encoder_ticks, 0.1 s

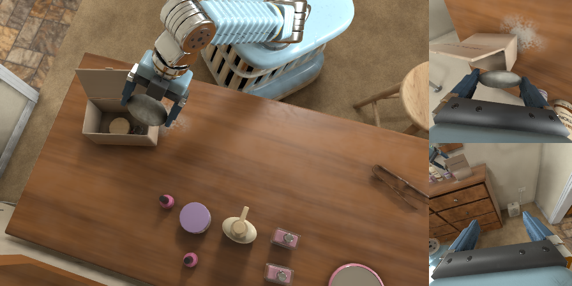R joints 8 -33 -11 113 38 67 107, 343 -278 939, 67 62 -40, 66 -75 -6, 94. L joints 34 23 65 39 -54 93 41, 562 423 993, 58 7 -81, -59 72 -36, 88. Torso joints 249. Camera 525 754 1679, -7 -28 -96, -88 46 -7
2140,1669,1921,3339,2481,2807,3269,94,2439,2311,2789,2495,1436,3107,2510,88,249

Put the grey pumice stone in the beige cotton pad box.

2140,1669,1920,3338,2481,2809,3269,94,2261,2392,2719,2356,1346,3147,2561,78,249
